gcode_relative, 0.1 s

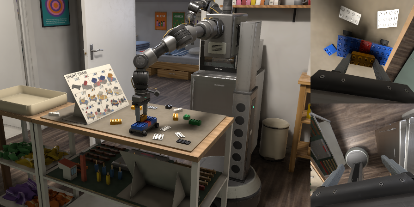R 404 -215 351, 0 0 -100, 0 -100 0, 110. L 227 795 84, 0 0 -100, -3 100 0, 63. Base. Camera -608 2130 637, 47 -83 -29, -87 -49 0

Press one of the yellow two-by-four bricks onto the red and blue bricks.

T2 G91 G1 X-1.3 Y0.2 Z0.3 A0.0 B0.0 C0.0 S52.7
